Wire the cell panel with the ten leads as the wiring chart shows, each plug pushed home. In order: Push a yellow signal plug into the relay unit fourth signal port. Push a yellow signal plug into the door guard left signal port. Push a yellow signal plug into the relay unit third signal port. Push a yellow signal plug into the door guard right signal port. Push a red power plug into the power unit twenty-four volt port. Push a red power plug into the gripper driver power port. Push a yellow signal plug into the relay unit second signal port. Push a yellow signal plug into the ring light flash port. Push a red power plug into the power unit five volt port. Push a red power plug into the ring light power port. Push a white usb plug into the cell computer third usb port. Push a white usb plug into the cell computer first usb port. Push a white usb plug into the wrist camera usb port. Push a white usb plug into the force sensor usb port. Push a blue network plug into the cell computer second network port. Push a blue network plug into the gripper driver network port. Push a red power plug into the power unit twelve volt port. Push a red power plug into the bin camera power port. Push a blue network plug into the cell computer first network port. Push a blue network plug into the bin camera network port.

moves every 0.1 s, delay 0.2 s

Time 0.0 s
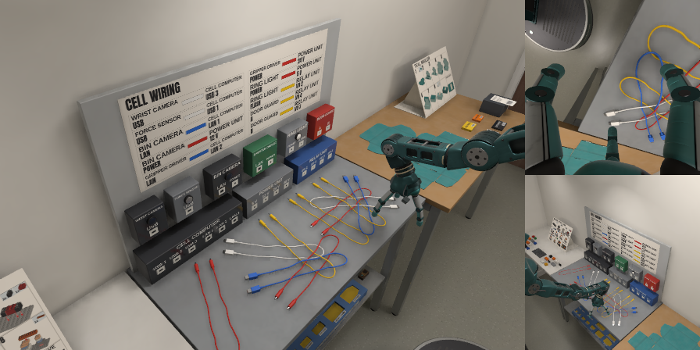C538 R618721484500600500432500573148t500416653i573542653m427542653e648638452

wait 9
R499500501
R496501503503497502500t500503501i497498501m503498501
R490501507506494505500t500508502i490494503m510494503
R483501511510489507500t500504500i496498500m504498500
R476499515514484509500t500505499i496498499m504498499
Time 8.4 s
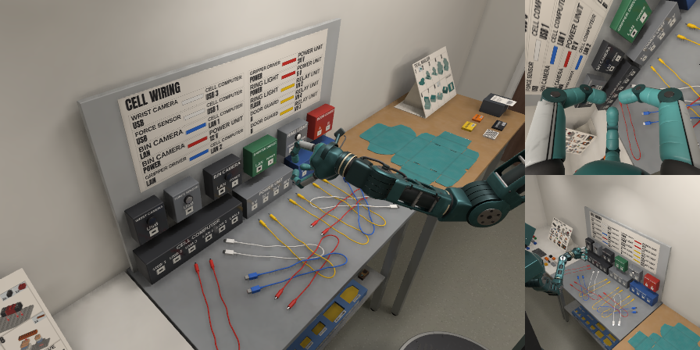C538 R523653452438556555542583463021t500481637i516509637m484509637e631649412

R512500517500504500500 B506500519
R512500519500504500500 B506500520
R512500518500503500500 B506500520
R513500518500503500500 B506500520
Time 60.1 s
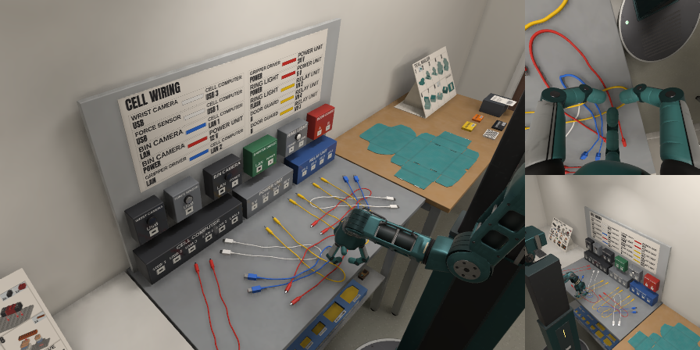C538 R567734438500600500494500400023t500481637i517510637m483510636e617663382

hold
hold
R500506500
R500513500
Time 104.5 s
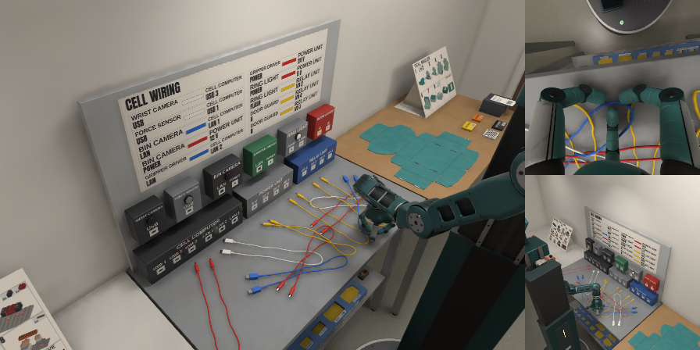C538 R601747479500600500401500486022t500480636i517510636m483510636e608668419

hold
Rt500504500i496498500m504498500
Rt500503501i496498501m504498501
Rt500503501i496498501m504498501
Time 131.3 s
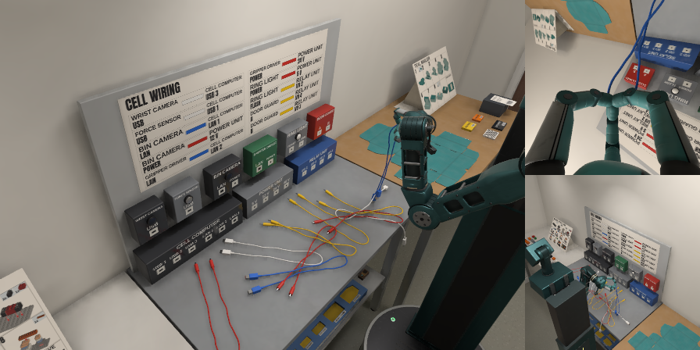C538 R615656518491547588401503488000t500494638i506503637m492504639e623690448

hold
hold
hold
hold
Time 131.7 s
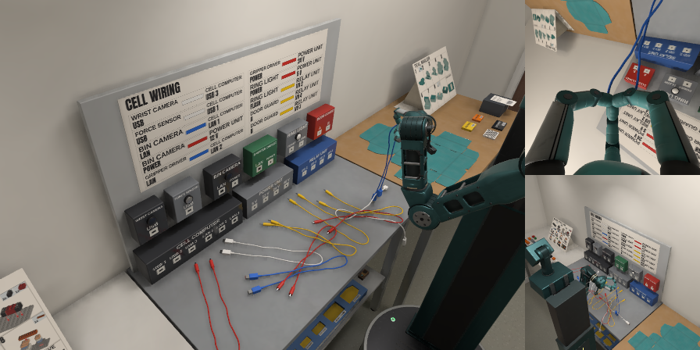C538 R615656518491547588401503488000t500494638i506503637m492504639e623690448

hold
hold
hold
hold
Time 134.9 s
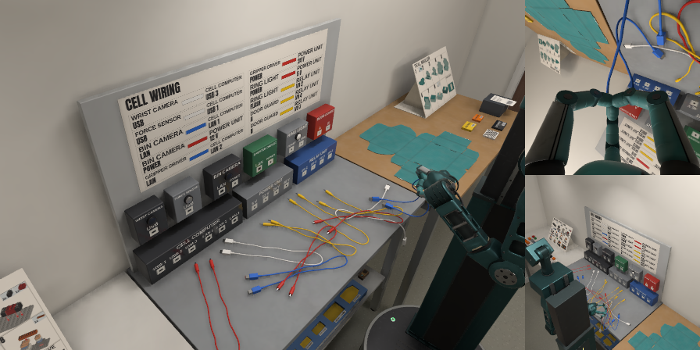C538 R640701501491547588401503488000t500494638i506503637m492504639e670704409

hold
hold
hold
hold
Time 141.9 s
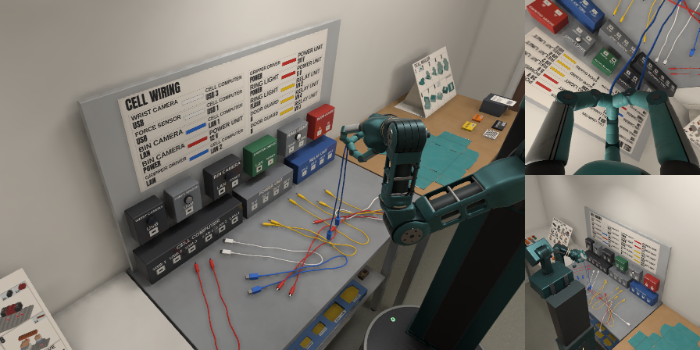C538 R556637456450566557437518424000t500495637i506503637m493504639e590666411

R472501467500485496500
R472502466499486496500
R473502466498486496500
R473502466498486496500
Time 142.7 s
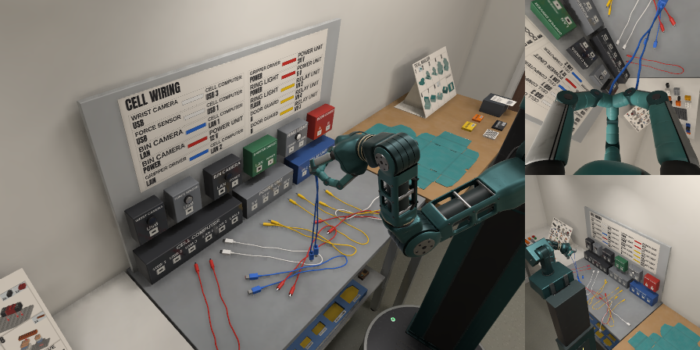C538 R532639425442575531478522405000t500495637i506503637m493504639e588659397

R472501467495490495500
R471501467494491494500
R471501467494492493500
R472501468494494493500
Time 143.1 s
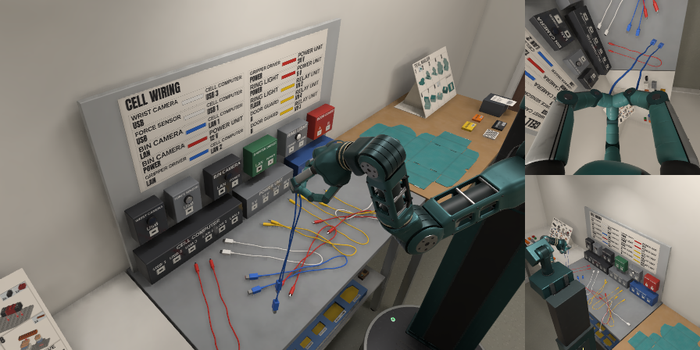C538 R520640409445582517496518402000t500495637i506503637m493504639e585651393

R475501471494496493500
R480501476496496495500
R484500481498496497500
R485500483498497499500
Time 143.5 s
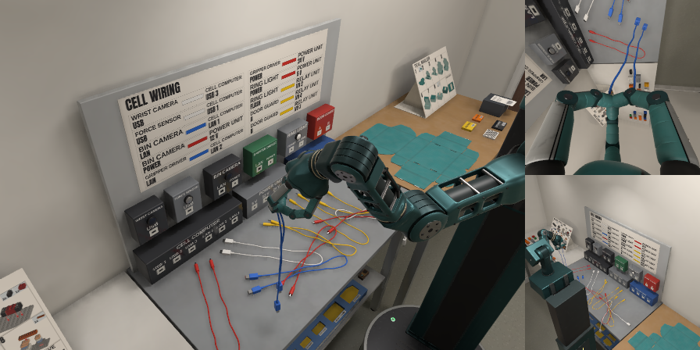C538 R508641394454589505507509401000t500495637i506503637m493504639e582637389

R486500484499497499500
R488500486499498499500
R491501489499498500500
R495506494
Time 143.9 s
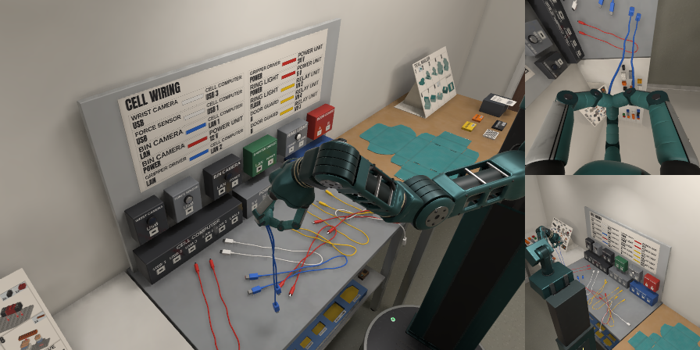C538 R502642386457590501512507401000t500495637i506503637m493504639e581626387

R498511498
R499515501500500500500
R500516502
R500517504
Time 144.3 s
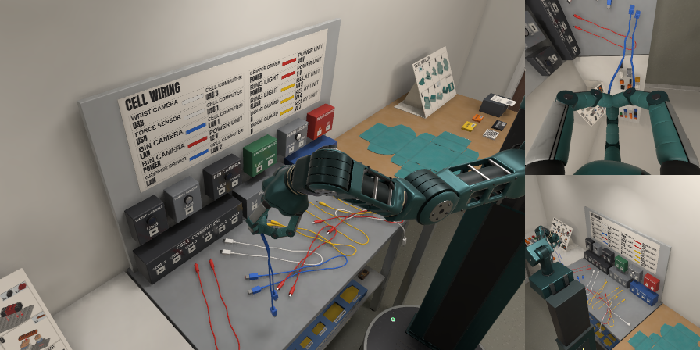C538 R499644383458591499514506401000t500495637i506503637m493504639e581623386

R500517505
R500516507
R500515508
R500513510
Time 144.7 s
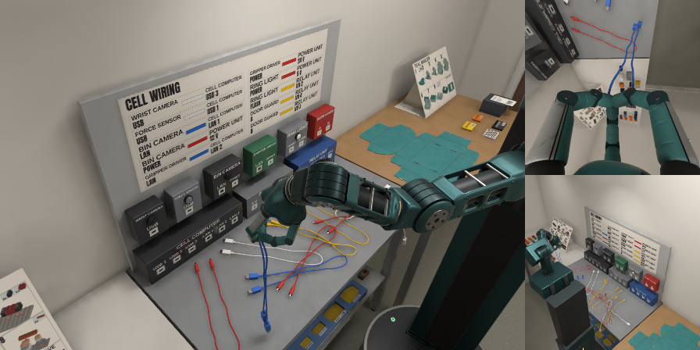C538 R499652384458591499514506401000t500495637i506503637m493504639e581630387

R500513511500500499500
R499512512
R499511513500500498500
R500510514
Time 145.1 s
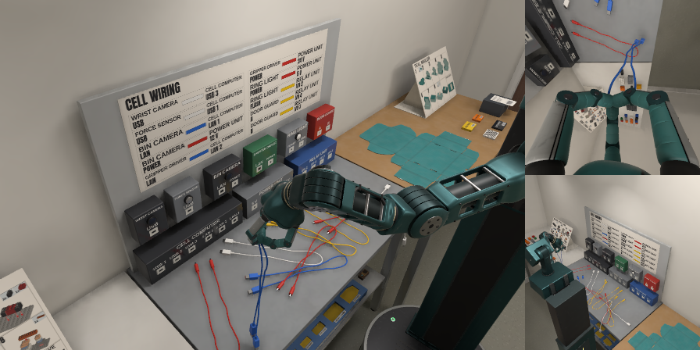C538 R499658388458591499514506401000t500495637i506503637m493504639e582636390

R500509514500500498500
R499509515
R500509515500500499500
R508515513500500498500
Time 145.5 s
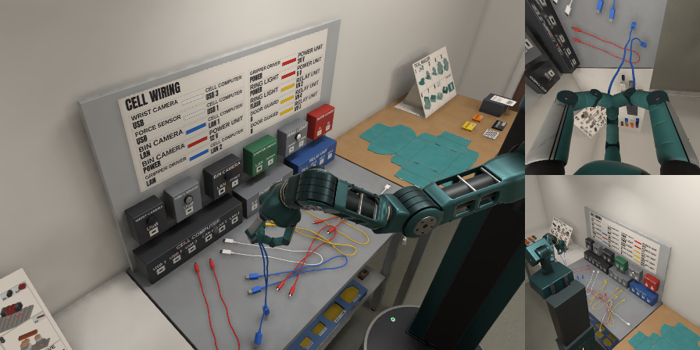C538 R499663394461592499514505401000t500495637i506503637m493504639e581639394

R516521513500500497500
R522527514500500496500
R523528514500500495500
R515518510
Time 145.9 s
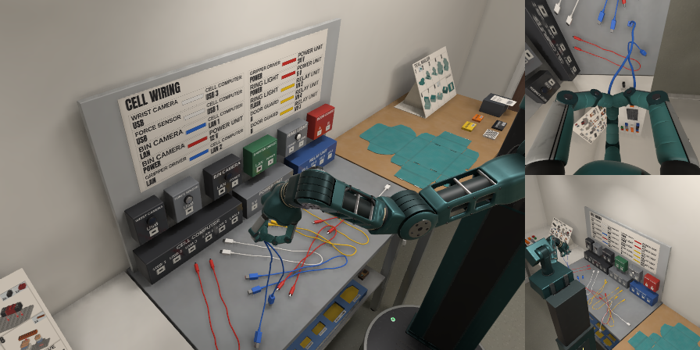C538 R502669400463593499515505401000t500495637i506503637m493504639e582647397

R505506504
hold
R500500499
hold
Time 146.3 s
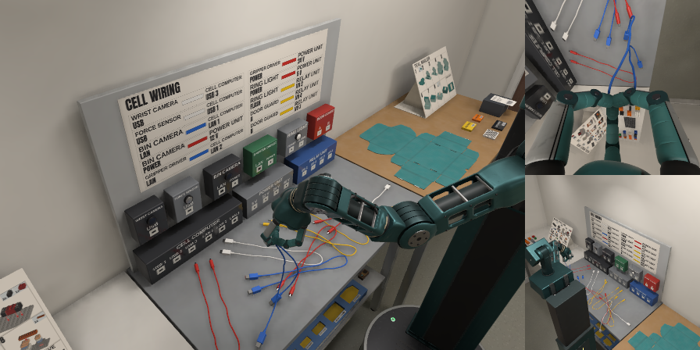C538 R508677405467594499515504401000t500495637i506503637m493504639e586656400

hold
R511513507500500497500
R522527515500500495500
R526533518500500495500
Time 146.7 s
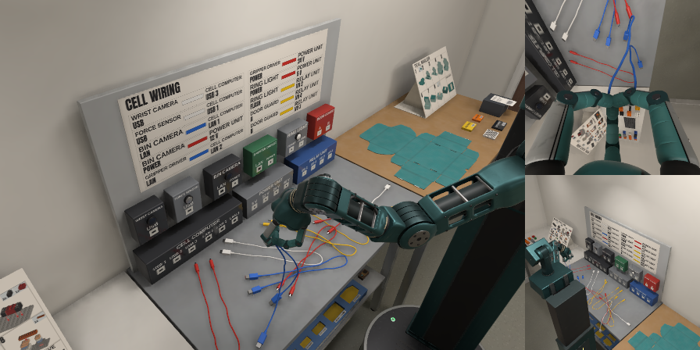C538 R508677405467595499515504401000t500495637i506503637m493504639e586656400

R526532517500500495500
R526532517500500495500
R526532517500500495500
R526532517500500494500
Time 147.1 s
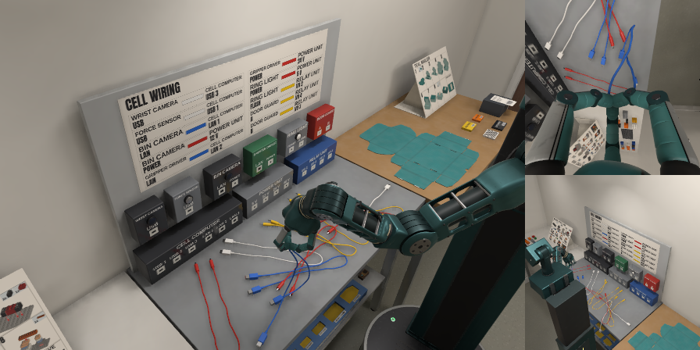C538 R519690412474597499515503401000t500495637i506503637m493504639e592668405

R526531517500500494500
R526532517501500495500
R526532517501500495500
R526532517500500495500
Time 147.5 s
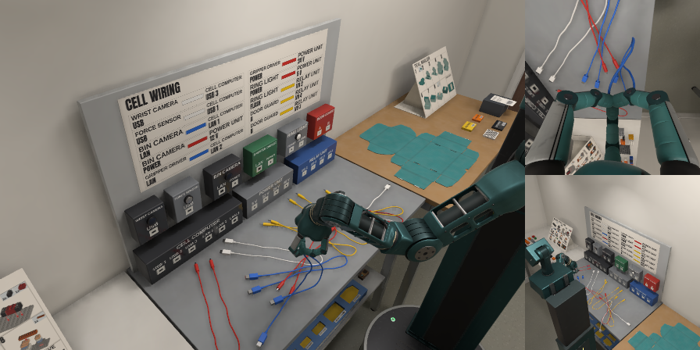C538 R530704420482598499515502401000t500495637i506503637m493504639e600679409

R525532517500501495500
R525531517500500495500
R526531517500500495500
R526532517500500495500
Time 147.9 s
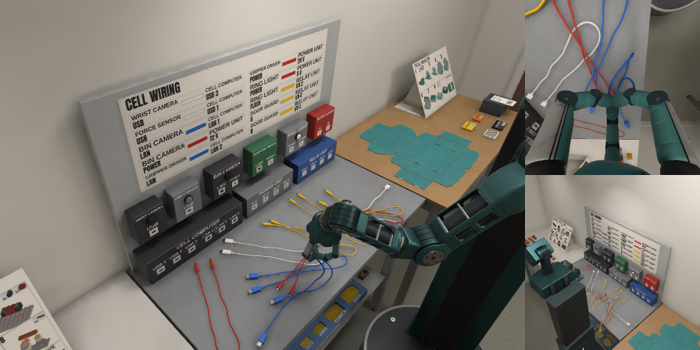C538 R541718427489599500515502401000t500495637i506503637m493504639e610688414

R526532517500500495500
R526532516500500495500
R525531516500500497500
R521526514
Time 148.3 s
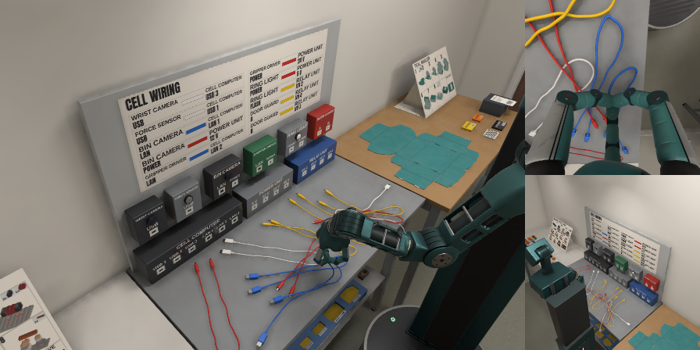C538 R553732435497600500515500401000t500495637i506503637m493504639e620695417

R516519510t500513490i483490485
R509510505t500503498i493496496m509495494
R503504501500500499500t500481510i517510511m485509509
Rt500465515i532518513m466520513
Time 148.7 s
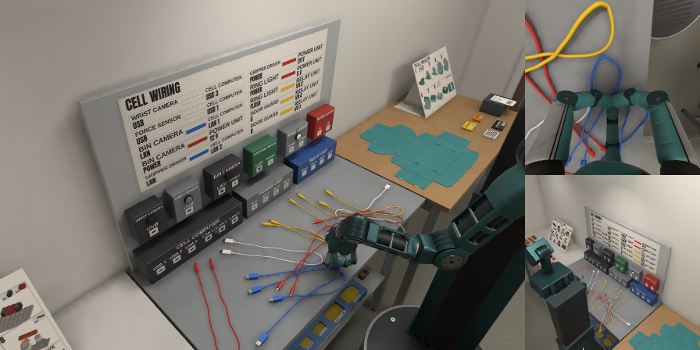C538 R562743441499600500515500401000t500494637i506503637m493504639e629699419

Rt500459513i539522514m462522512
Rt500472506i527515507m464521507
Rt500484501m468519503
Rt500481501m479512502
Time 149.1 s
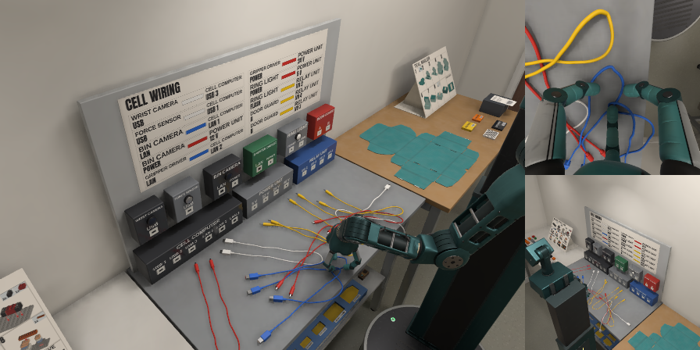C538 R563743442500600500515500401050t500464651i531518650m475514648e630699419

R499505498t500481500i501501500m491505502
Rt500491500m497502502
Rt500504499m498501501
Rt500512499
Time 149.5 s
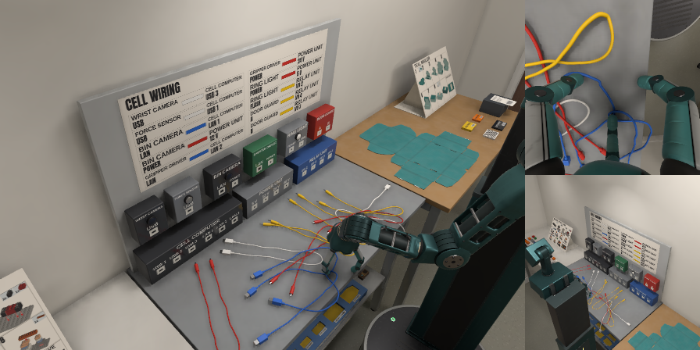C538 R563743442499600499515499401089t500440653i544525652m458524651e630699419

Ri489494499m513492497
Rt500514499i478487496m523487491
R500503499t500512499i477487495m523487487
R497498498t500508499i487492496m513493487
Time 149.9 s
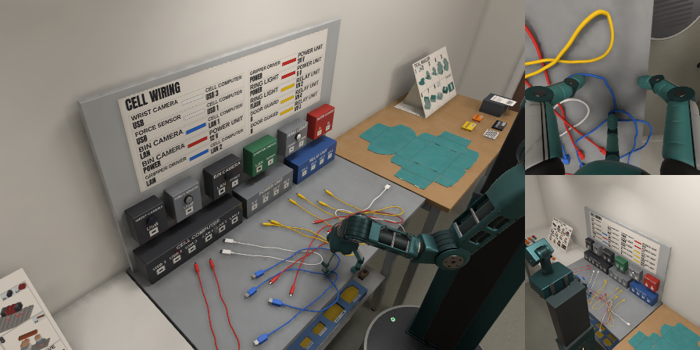C538 R563743442499600499515499401082t500448652i543525652m460523651e630699419

R496490496t500499501i513508503m487508504
R496476497t500491501i521512504m478513511
R498466498t500492501m481511511
R499463499m487508506
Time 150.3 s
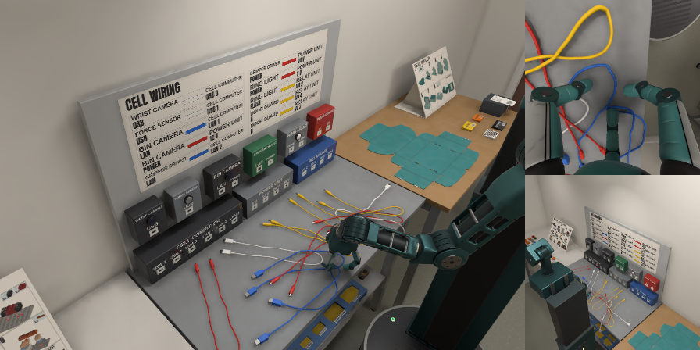C538 R562742441500600500515500401048t500457651i526515649m479512640e628699419

R500466499
R500475500
R500485500
R500492500
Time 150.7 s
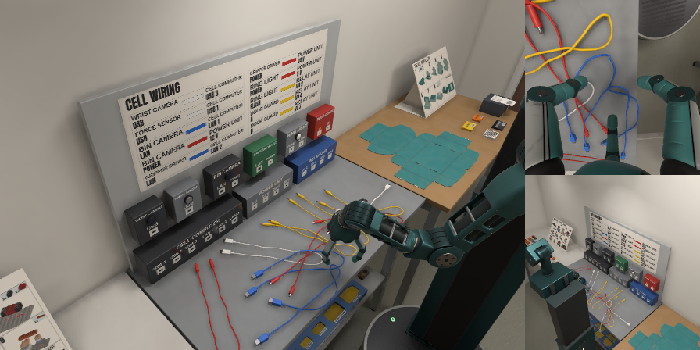C538 R561726440500600500515500401083t500449652i544525652m457525652e624696419

hold
hold
Rt500503500i497499500m503499500
Rt500508497i493496497m507496497
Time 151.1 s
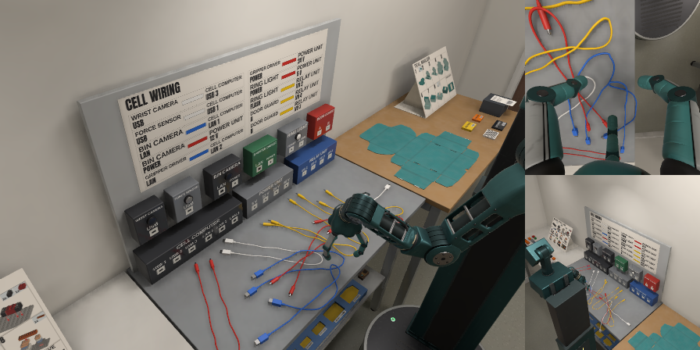C538 R561722440500600500515500401085t500449652i544525652m456525652e622696419

Rt500512491i489494492m510494492
Rt500511490i490494490m510494490
Rt500512488i489494488m511494488
Rt500511491i490494491m510494491
Rt500508495i491495495m509495495
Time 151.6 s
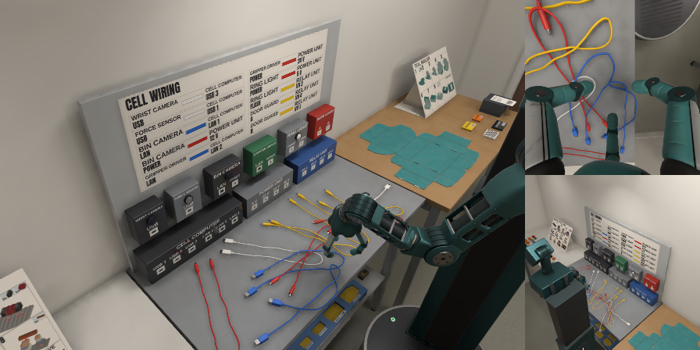C538 R561722440500600500515500401060t500461645i533519645m466519645e622696419

Ri492495498m508495498
Rt500502500i495497500
Rt500503500i496497500m505497500
Rt500505500i497498500
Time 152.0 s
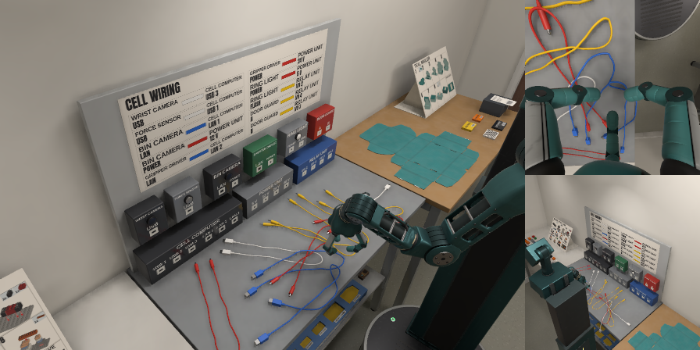C538 R561722440500600500515500401036t500473637i522513637m478513637e622696419

Rt500505500
Rt500504500
Rt500500499i498499499m503498499
Rt500503498i494497497m506497497
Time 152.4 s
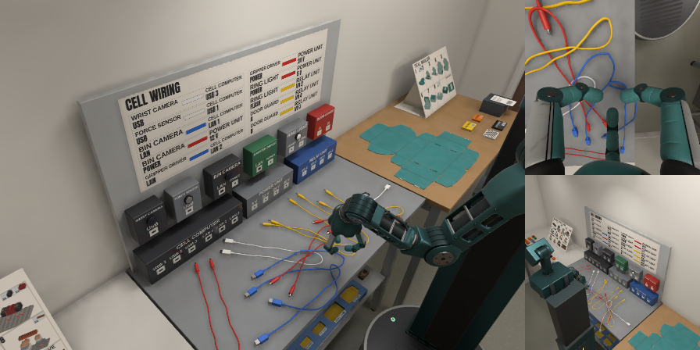C538 R561722440500600500515500401026t500477637i518510637m482510637e622696419

Rt500500499i499499499m501499499
Rt500502501i501501501m498501501
hold
hold
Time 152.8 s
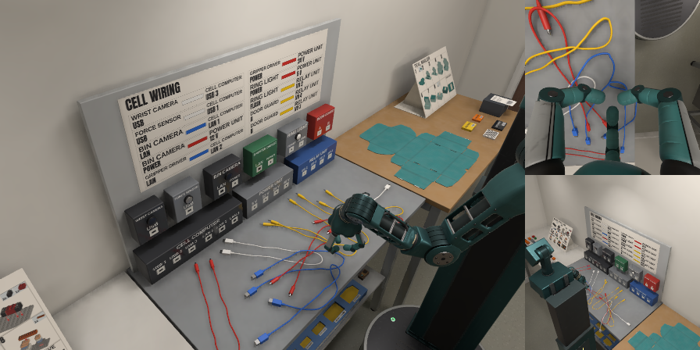C538 R561722440500600500515500401018t500480635i514508635m486508635e622696419

hold
R501501507
R502501515
R504502526
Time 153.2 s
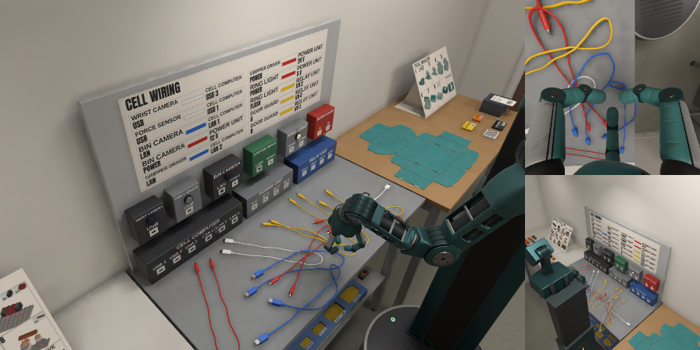C538 R561722440500600500515500401022t500480637i517510636m483510637e622696419

R506503537
R508504546501499500500
R508504552
R509504555500499500500
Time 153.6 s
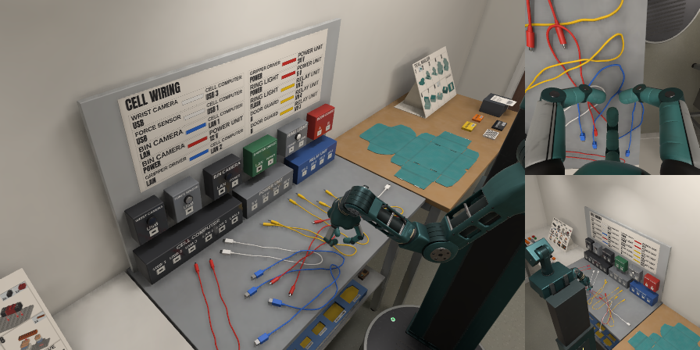C538 R563723451500600499515499401022t500480637i517510636m483510637e623696424

R509503555
R509503555501499501500
R508504555
R509505554501499500500
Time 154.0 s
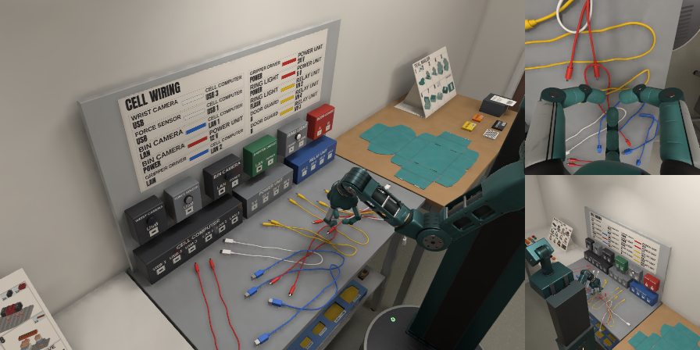C538 R566725475501600499517499401022t500480637i517510636m483510637e623694434

R508506552
R506514540
R504522525
R502521511
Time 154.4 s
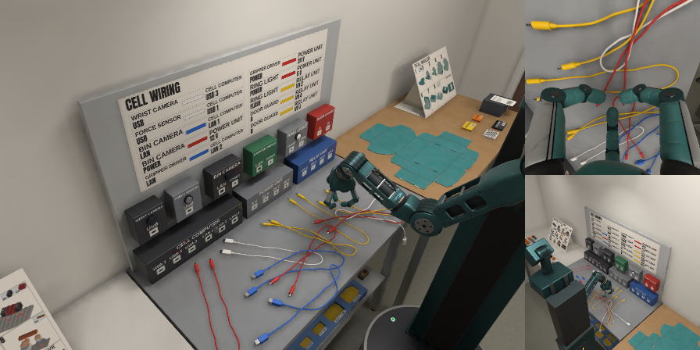C538 R569727499501600499518499402022t500480637i517510636m483510637e623691445

R500514503
R500507499
hold
R500500500
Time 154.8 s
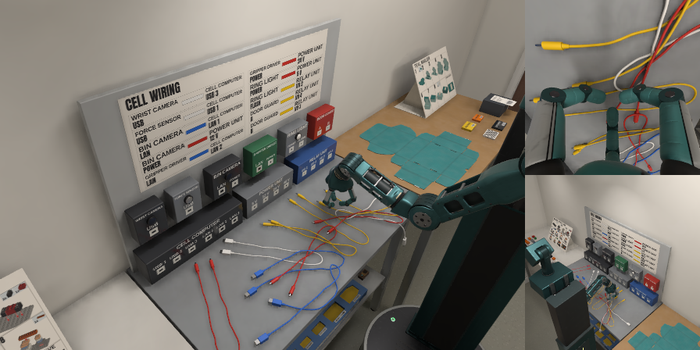C538 R570735506501600500518500402022t500480637i517510636m483510637e623690448

hold
hold
hold
R500506499
R500512500
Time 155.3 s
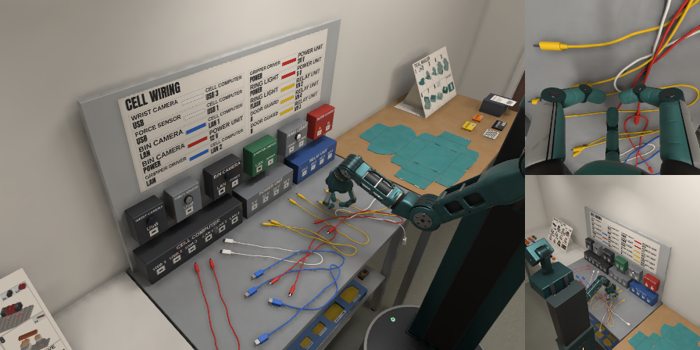C538 R570736506500600500518500402022t500480637i517510636m483510637e624690447

R500515500
R500516500
R500516500
R500513500
